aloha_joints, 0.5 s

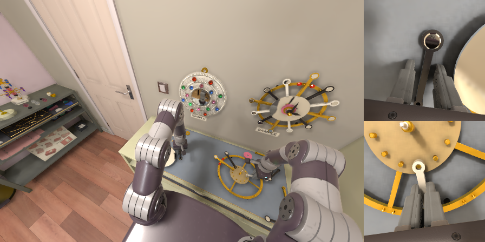R joints 9 36 36 82 0 26 68, 461 -254 844, 0 0 -100, 98 22 0, 9. L joints 7 44 23 98 0 16 21, 435 236 823, 0 0 -100, -48 88 0, 30. Torso joints 728. Base. Camera 18 34 1607, 64 29 -71, 41 -91 0
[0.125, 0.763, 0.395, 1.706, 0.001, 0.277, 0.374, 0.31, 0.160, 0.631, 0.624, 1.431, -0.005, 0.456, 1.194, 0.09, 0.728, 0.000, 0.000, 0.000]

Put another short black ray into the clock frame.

[0.125, 0.762, 0.395, 1.707, 0.000, 0.278, 0.375, 0.00, 0.158, 0.630, 0.625, 1.433, -0.006, 0.457, 1.195, 0.20, 0.728, 0.000, 0.000, 0.000]
